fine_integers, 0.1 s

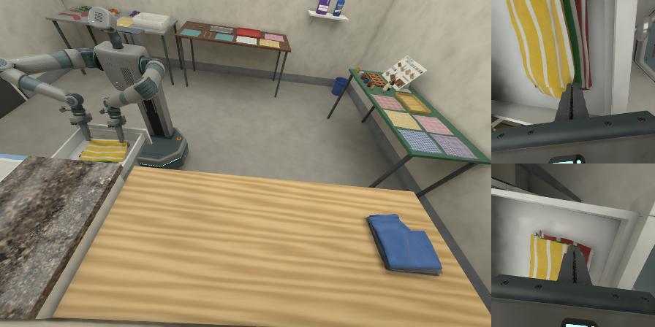R 542 -129 778, 35 4 -94, -93 -9 -35, 3. L 520 89 777, 35 4 -94, -93 -9 -35, 3. Base. Camera 1371 934 1752, -63 3 -77, -9 99 11
54233,-12915,77809,-21158,19144,-3466,301,51993,8854,77691,-21083,19217,-3432,275,0,0,0

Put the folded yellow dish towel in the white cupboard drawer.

53609,-12934,77357,-21178,19136,-3468,199,51336,8839,77213,-21088,19222,-3418,7,2,-9,-1
